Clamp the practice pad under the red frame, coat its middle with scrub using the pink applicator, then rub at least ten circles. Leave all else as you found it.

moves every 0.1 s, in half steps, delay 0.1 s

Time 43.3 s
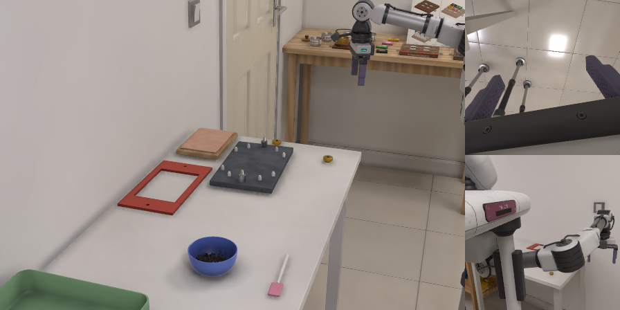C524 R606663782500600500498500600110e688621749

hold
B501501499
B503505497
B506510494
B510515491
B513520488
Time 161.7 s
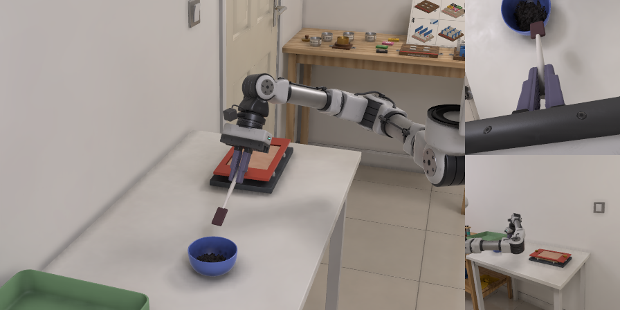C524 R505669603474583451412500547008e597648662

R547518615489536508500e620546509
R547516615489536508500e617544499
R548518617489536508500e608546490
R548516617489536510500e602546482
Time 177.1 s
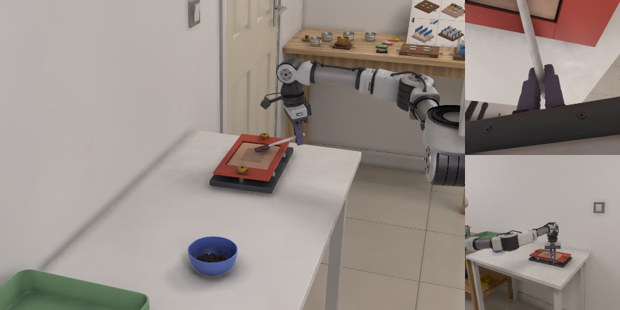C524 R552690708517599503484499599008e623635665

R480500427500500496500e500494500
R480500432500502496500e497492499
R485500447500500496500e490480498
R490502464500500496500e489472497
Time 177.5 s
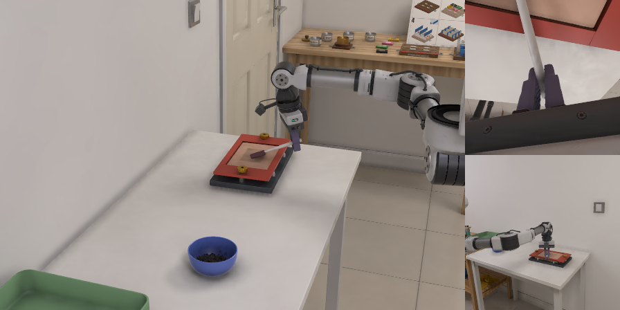C524 R548690695520598504485499599008e623634665

R499500494500500496500e487476498
R506498520499500494500
R515500546499500494500
R521500561502500495500
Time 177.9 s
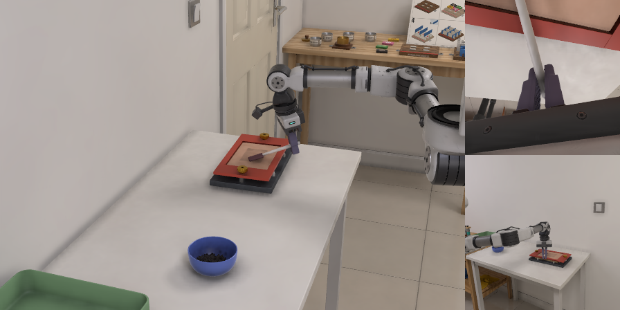C524 R547690692524597504484500599008e620629665

R523500569503500496500
R521500570503500496500e484498499
R518500556502500495500
R512498535502500495500
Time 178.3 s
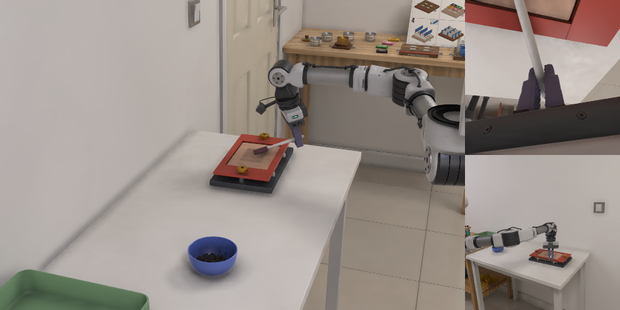C524 R552690706527596504484500599008e618630665

R503500505502500495500
R494500480502500495500
R487500455502500495500
R481500438502500495500e499488498
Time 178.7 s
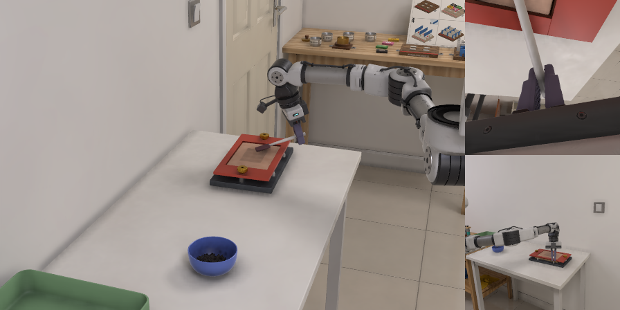C524 R553690708530595505485500599008e616630665

R480500432502500495500e493470495
R480500432500500496500e492466493
R484500445500500496500e491482496
R491500466500500496500e490494498
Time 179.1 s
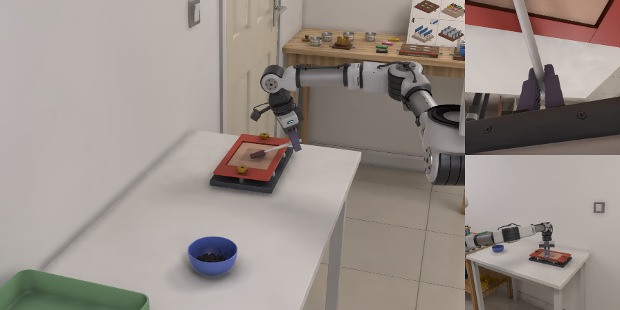C524 R549690695534594507484499599008e615625664

R499500494499500494500
R508500519499500494500
R514500544499500494500
R520500564502502495500
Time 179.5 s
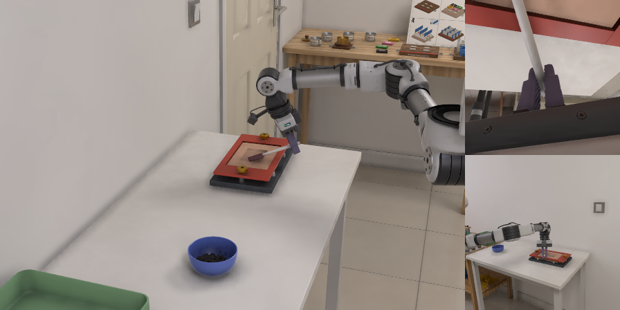C524 R548690692537593506484500599008e613625663

R524500571502500495500e490504498
R523500569503500496500e486500499
R517498554503500496500
R512498535502500495500
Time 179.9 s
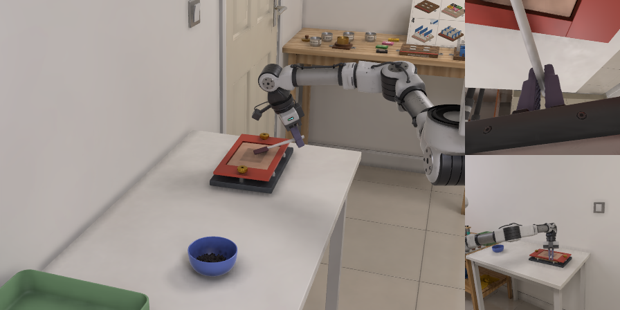C524 R553690706541591506485500599008e610626663

R503500505
R494500480502500495500
R487500455502500495500
R481500438502500495500e495480496
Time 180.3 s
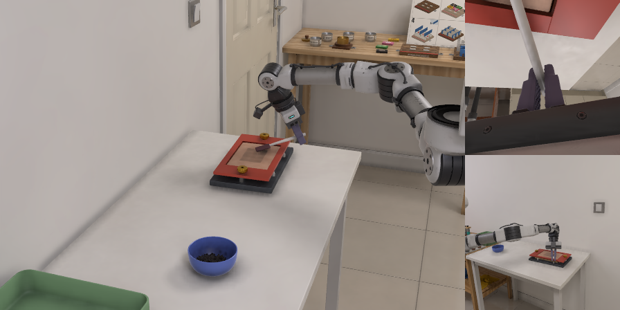C524 R554690709543590507485499599008e608626663

R479498430500500496500e491466491
R480498432500500496500e486470491
R485500447500500496500
R491500466499500494500
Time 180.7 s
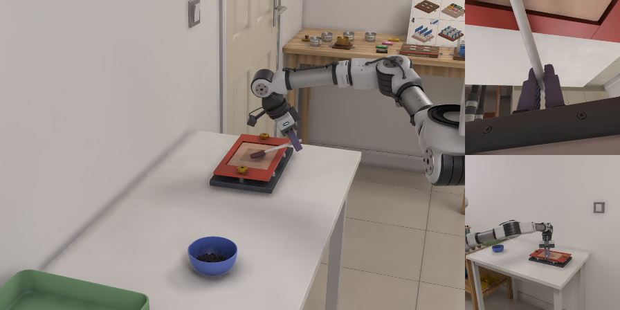C524 R550689695547588508484499599008e607621662

R499500494499500494500
R508502519500500496500
R515500546500500496500
R520500564502500495500
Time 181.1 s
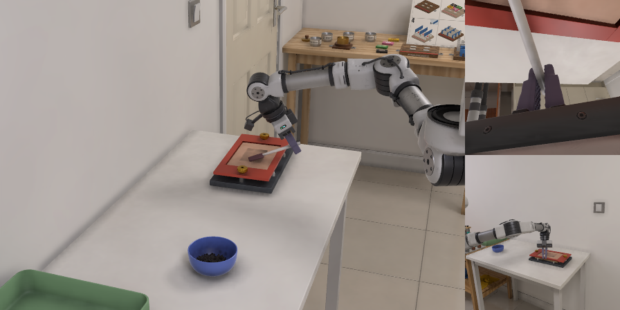C524 R549689692550586508484500599008e605621662

R521498570502500495500e486508499
R522500567502500495500e481508499
R517498554502500495500
R512500535502500495500
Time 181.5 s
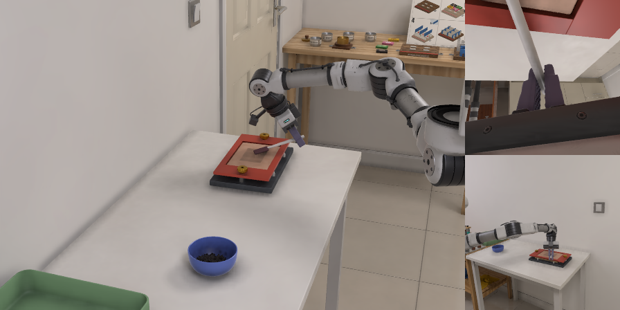C524 R554689706553584508485500599008e602624662

R504500507
R494500480502500495500
R487498455502500495500e495484496
R481500438502500495500e490466489
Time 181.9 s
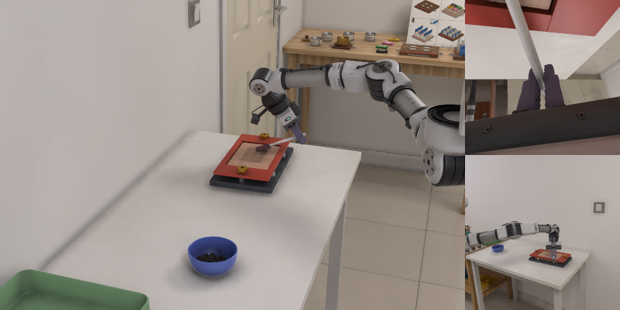C524 R555689709556583509485499599008e601625661

R480500429502500495500e493470490
R480500432500500496500e490484494
R485500447500500496500e494494497
R490500464499500494500e491498496
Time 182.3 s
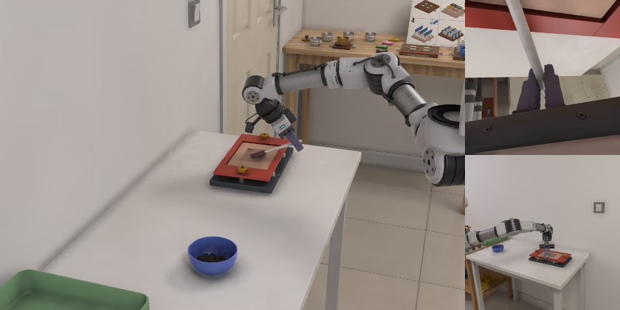C524 R551689695559580510484499599008e599619660

R498500492499500494500e489502497
R506500520500500496500
R515500546500500496500
R522500563502502495500
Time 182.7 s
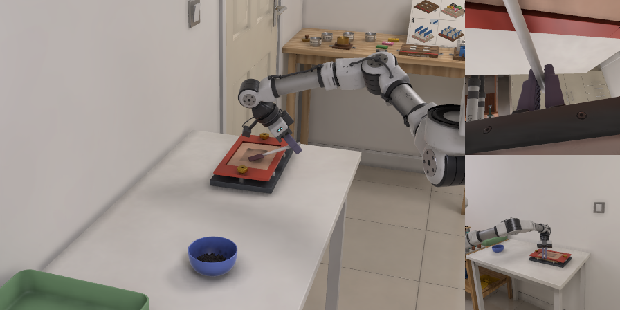C524 R550689693561578510484500599008e597619659

R524498571502500495500
R523498569502500495500e486514499
R517498554502500492500e478514496
R511498537502500492500e478514496
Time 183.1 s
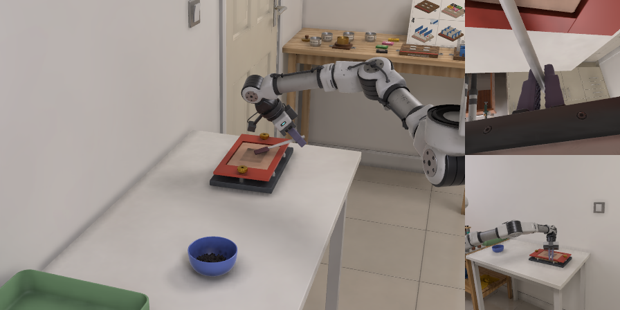C524 R555689706564576510485500599008e595623660

R505500518e487508498
R503500505501500497500
hold
hold
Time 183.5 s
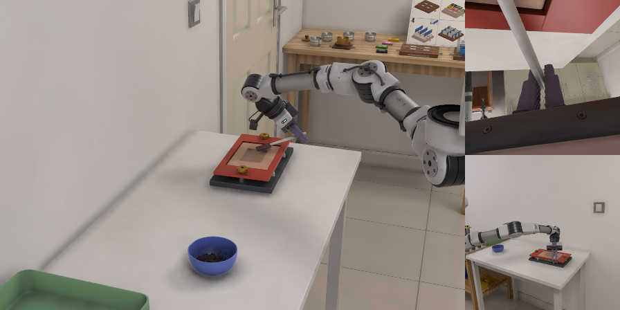C524 R556688711567573511485500599008e592625659

R509514500499500512500
R514526497497500524500
R514530497496500527500
R504528498496500522515
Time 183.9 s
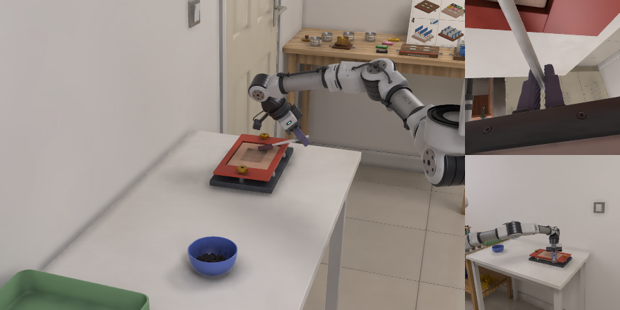C524 R558692711559580510485499599008e598624661

R499518498
hold
hold
R500500500
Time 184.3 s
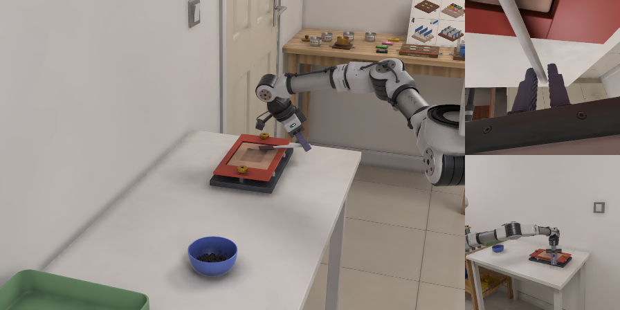C524 R558695711553584509485499599022e604624662

hold
R498502501500500504500
R496504500496500522500
R493506499493500542500e574490508
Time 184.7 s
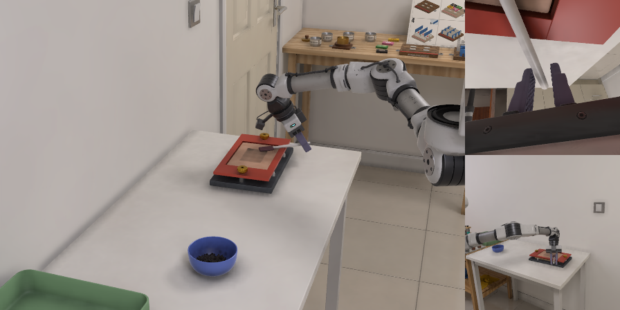C524 R558695710551586509485499599023e604624662

R488508499490498566500
R483506498488498583500e650518505
R480504497484500594500e661546496
R478498496483500597500e654580487
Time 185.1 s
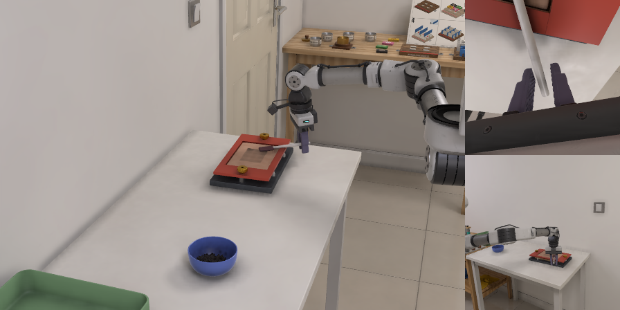C524 R555697710503600501484499599023e626625664

R478494498484500599500e641612475
R481490499484500599500e617638465
R483488498485500596500
R487484498486500589500
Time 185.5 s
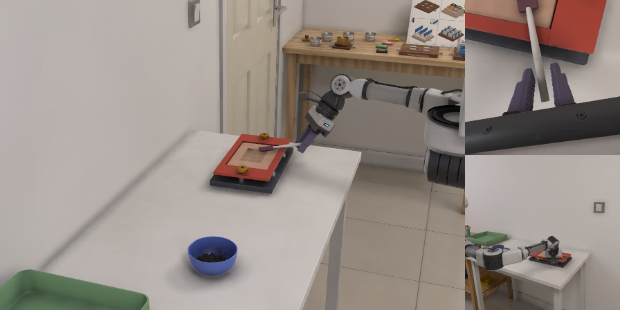C524 R551695709439578490485500599023e655645659

R493488499490500571500
R496492500493500551477e504598464
R496496500497500529500e497550481
hold
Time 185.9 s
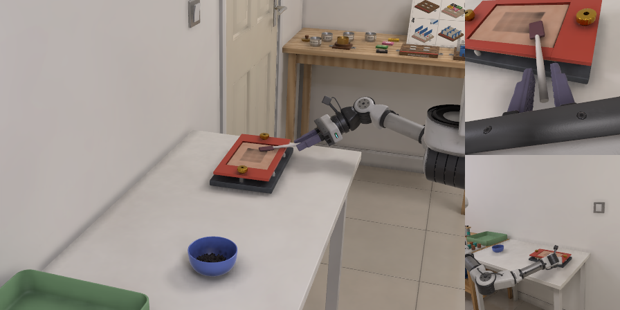C524 R549692709410542486485499599023e662673650

hold
hold
hold
R500496500
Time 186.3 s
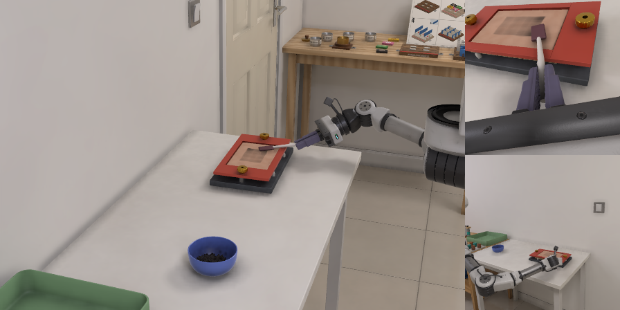C524 R549692709410540487485499599008e661676649

R500478504500498496500
R502456512
R503448528
R502456538499500503500
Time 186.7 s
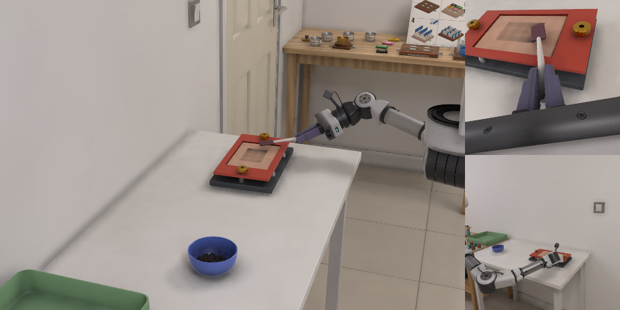C524 R549686711411542486484499599008e661672651

R501476527e486484512
R501490511499502503500e498490505
R501498502
hold
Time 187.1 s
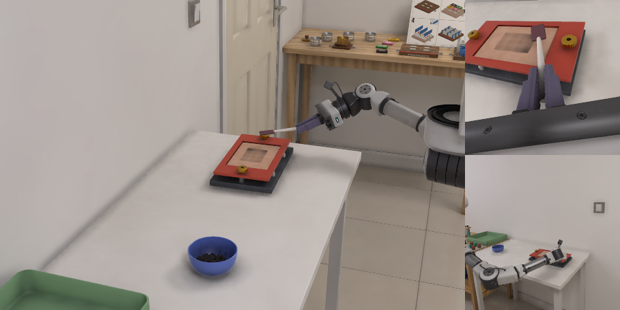C524 R550681716410541486485500599008e658668654

R497502495
R490508476502500490500
R479514457503500480500
R474516446505498475500
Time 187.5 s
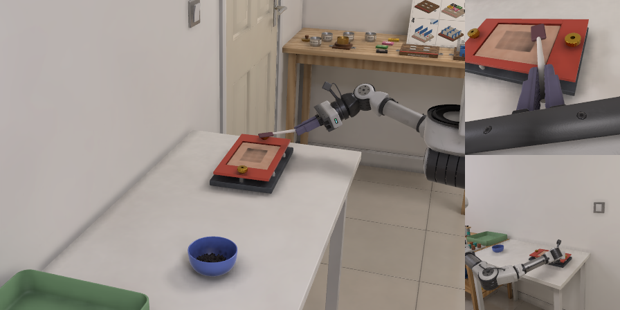C524 R548683713412545487485500599008e659668653

R476518447503498476500e512458505
R486522465501500486500
R493526483501500493500
R496520488
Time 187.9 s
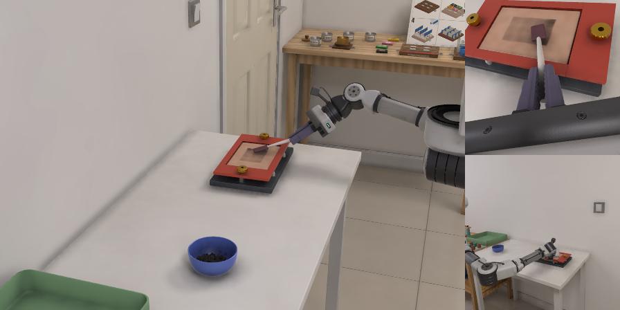C524 R544687704419557488485500599008e661661654

R494510480500500496500
R488506465501498493500
R485504454501498493500e509482500
R485502451500498496500e511482499
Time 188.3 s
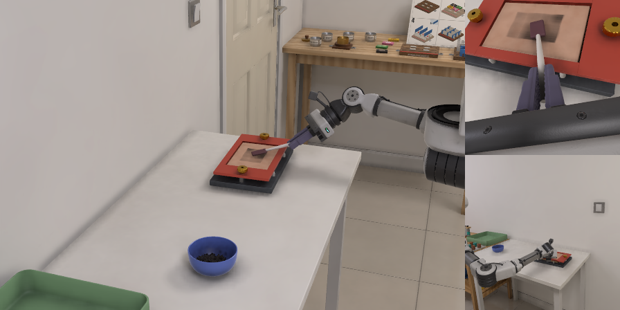C524 R543688699420558488485500599008e663662653

R486502453500498496500
R489500463500498496500
R492500477500498496500
R498500496500498496500
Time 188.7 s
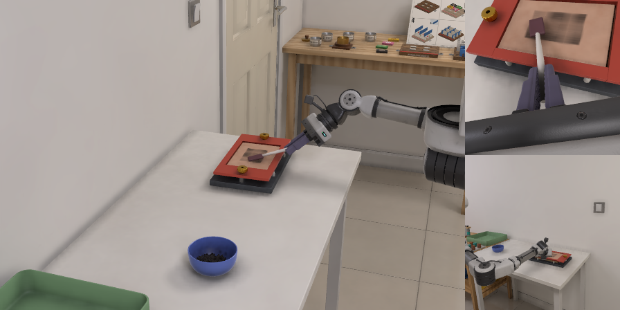C524 R540689690421561488484500599008e665659653

R504502512500500496500
R510502531502500495500
R514502544501502493500
R515500551e487486509
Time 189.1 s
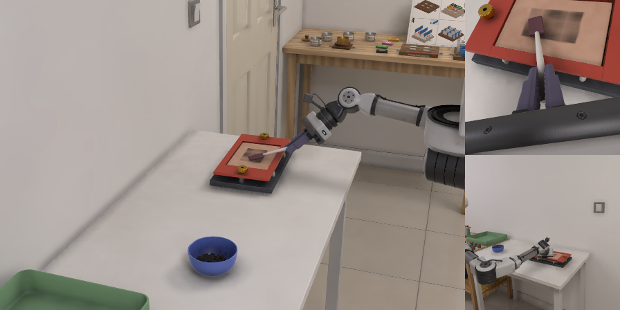C524 R541689693423563487483500599008e664658654

R515500549502502495500
R511500537
R506500524503502496500
R503502505502502495500
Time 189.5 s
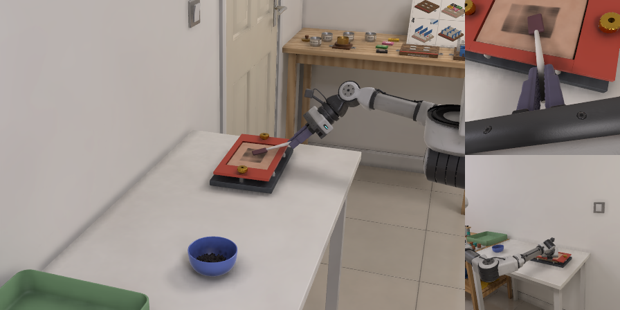C524 R544689702425565488484500599008e661656656

R498502488
R492502468502500495500
R486502456e506486499
R484502452500498496500e508482498
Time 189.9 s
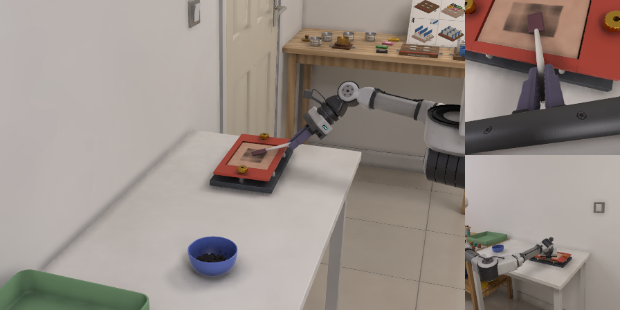C524 R543689699427567490485499599008e661655655

R486502453500498496500e506482499
R489502463500498496500
R494500476499498494500
R499500494
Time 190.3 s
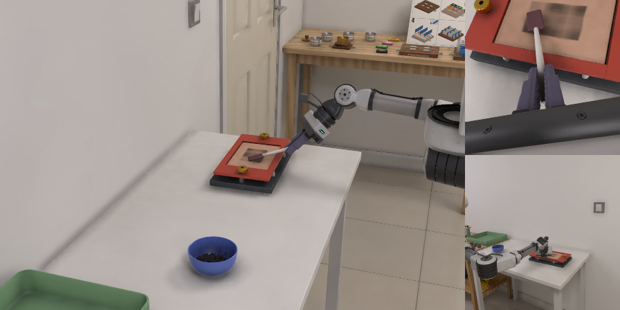C524 R541689690429569489485499599008e663652655

R504502512500498496500
R510502531500500496500
R514502544502502495500
R515500551502502495500e489492506
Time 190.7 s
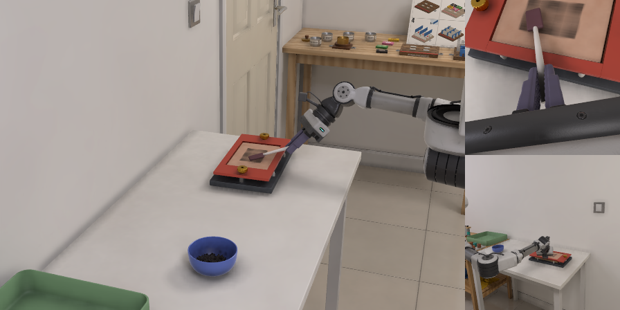C524 R542689693431571488484500599008e661651656

R514500547502502495500e488490507
R511500537e488492507
R507500526503502496500e491492505
R501500506502500495500e495490503
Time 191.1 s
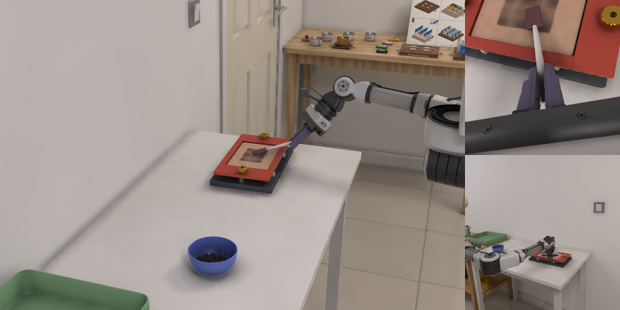C524 R544689702433573489484500599008e659650657

R498502488e502490499
R492504468500500496500e506488499
R487502455502500495500e504482500
R485502449502500495500e505486497
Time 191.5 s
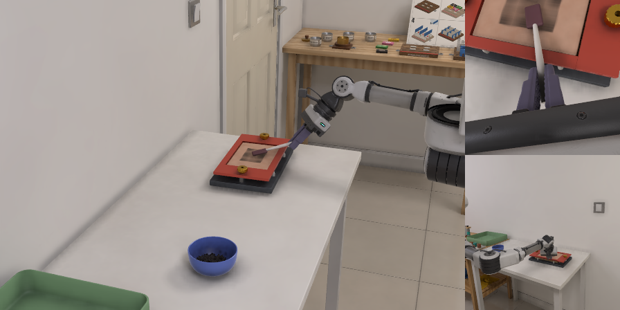C524 R544689699435575491485499599008e659648657

R486498453500498496500e504484500
R490502464e503486501
R493502479500500496500e501490502
R497498495e493488504
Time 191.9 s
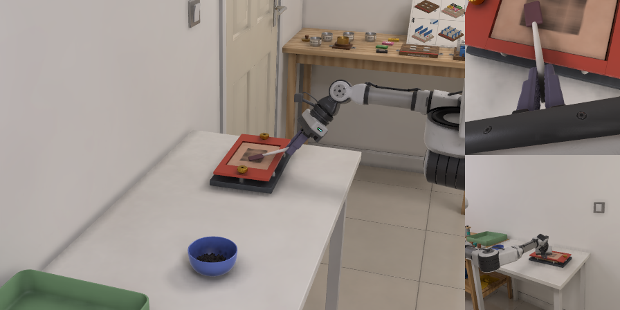C524 R541690690437577491485500599008e660645657

R503500510500498496500
R510502531500500496500
R514502544
R515500549500502496500
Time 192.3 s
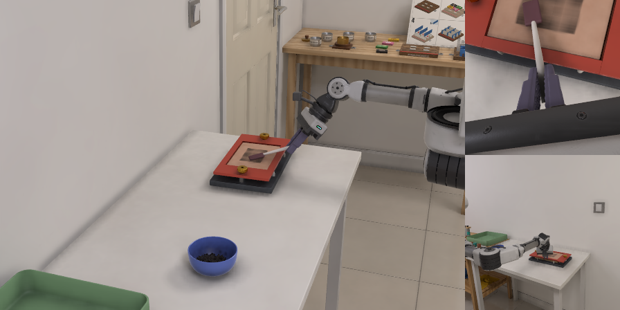C524 R542689694439579490484500599008e658644658

R514500547502500495500
R511500537e488490507
R509500525501500497500e493488504
R503500505501502497500e496490502
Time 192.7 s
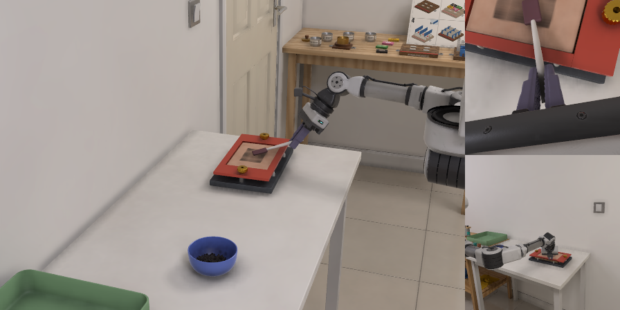C524 R545689702441580490484500599008e655644659

R495502487502502495500
R491502471502500495500
R488502456
R485500451500498496500
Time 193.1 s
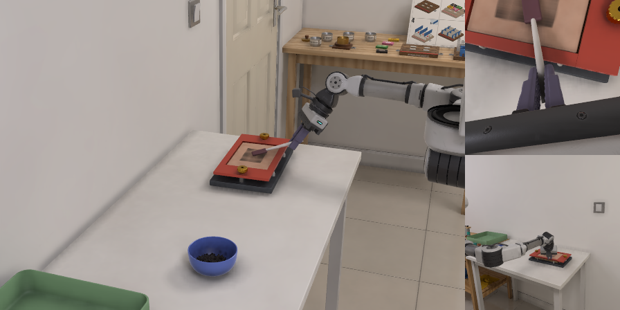C524 R544690699444582491485500599008e655642659

R486500453500500496500
R489500463500500496500e500482500
R494502476500500496500e499482498
R500502496
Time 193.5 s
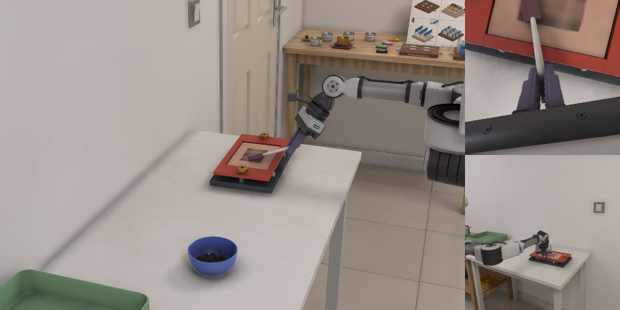C524 R541689690446584492484500599008e656639659

R505502513500500496500
R510498531
R514500543500500496500
R515502549501500497500e488498507
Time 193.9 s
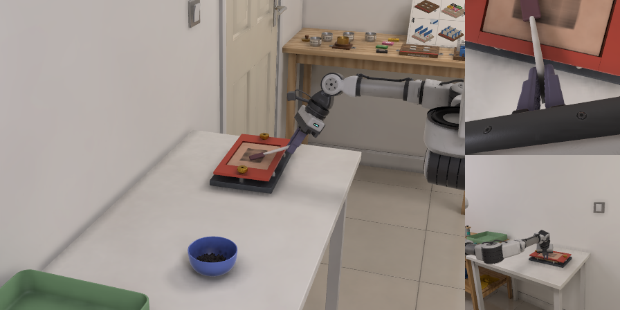C524 R543690694448585492484500599008e655638659

R514502547503500496500
R512500536502502495500
R510502527502500495500
R507500526502500495500
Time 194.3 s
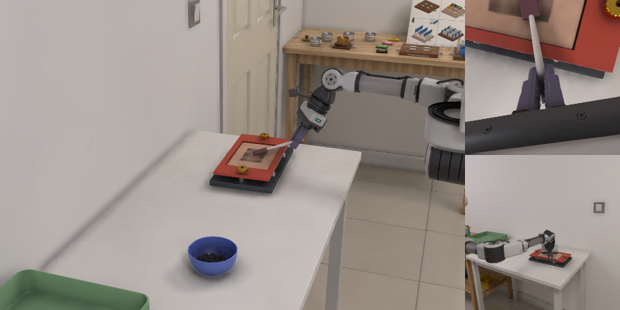C524 R545690702450586492484500599008e652638660

R508500528502502495500
R509500525502502495500
R508500523502500492500
hold
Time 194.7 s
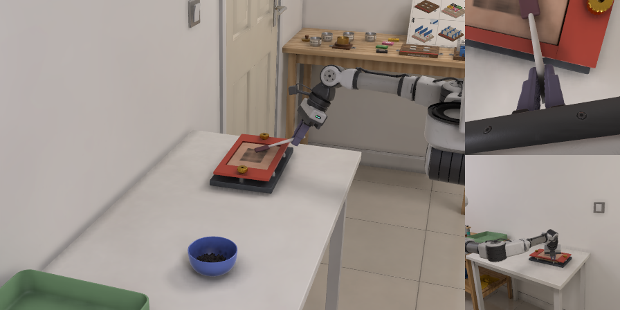C524 R547690708453588493484500599008e650638661

hold
R501502502
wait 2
R503502496
R506502490
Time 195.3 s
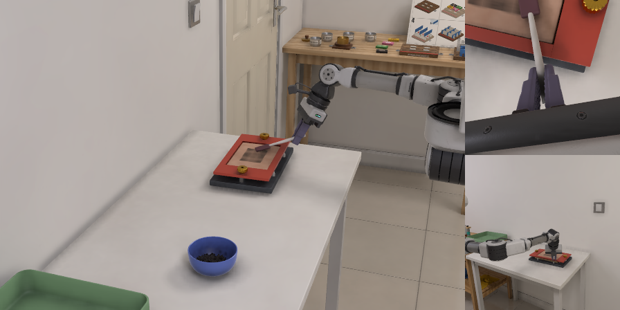C524 R547690709455589493484500599008e648637661

R517502480
R528500472500500496500
R523500463
R512500458e524486490
